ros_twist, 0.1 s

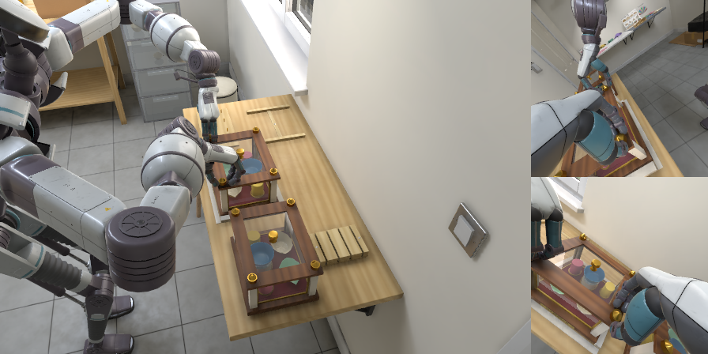R 585 -122 166, 0 0 -100, 100 10 0, 28, tips 22 33 153, 34 82 155, 9 82 154. L 579 114 167, 0 -1 -100, 0 100 -1, 13, tips 22 -40 153, 34 -72 154, 9 -73 154. Base. Camera 473 -1040 1067, 19 69 -70, 97 -25 1

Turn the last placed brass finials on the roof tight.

right_twist: {linear: {x: 0.000, y: 0.000, z: 0.000}, angular: {x: 0.00, y: 0.00, z: 0.00}}
right_gripper: {position: 0.028}
right_thumb: {thumb_x: 0.000, thumb_y: 0.000, thumb_z: 0.000}
right_index: {index_x: 0.000, index_y: 0.000, index_z: 0.000}
right_middle: {middle_x: 0.000, middle_y: 0.000, middle_z: 0.000}
left_twist: {linear: {x: 0.000, y: 0.000, z: 0.000}, angular: {x: -0.01, y: -0.02, z: -0.39}}
left_gripper: {position: 0.000}
left_thumb: {thumb_x: 0.000, thumb_y: 0.000, thumb_z: 0.000}
left_index: {index_x: 0.000, index_y: 0.000, index_z: 0.000}
left_middle: {middle_x: 0.000, middle_y: 0.000, middle_z: 0.000}
cmd_vel: {linear: {x: 0.000, y: 0.000}, angular: {z: 0.00}}
